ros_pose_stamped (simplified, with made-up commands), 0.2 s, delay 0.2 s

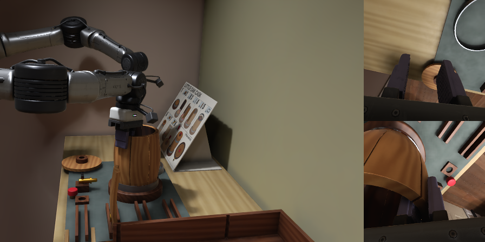R 543 -211 188, -9 -10 -99, -68 -72 13, 13. L 605 121 211, 0 14 -99, 0 -99 -14, 40. Base. Camera 446 -1243 548, 24 93 -27, 97 -23 6
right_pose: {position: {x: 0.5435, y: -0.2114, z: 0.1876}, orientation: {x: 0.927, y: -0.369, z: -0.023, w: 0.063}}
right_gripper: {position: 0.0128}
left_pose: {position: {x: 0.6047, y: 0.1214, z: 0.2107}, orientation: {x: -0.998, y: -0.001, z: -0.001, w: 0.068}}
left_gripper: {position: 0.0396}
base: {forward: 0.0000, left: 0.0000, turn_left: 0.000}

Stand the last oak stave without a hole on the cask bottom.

right_pose: {position: {x: 0.5432, y: -0.2116, z: 0.1875}, orientation: {x: 0.927, y: -0.369, z: -0.023, w: 0.067}}
right_gripper: {position: 0.0298}
left_pose: {position: {x: 0.6044, y: 0.1214, z: 0.2105}, orientation: {x: -0.998, y: -0.001, z: -0.001, w: 0.067}}
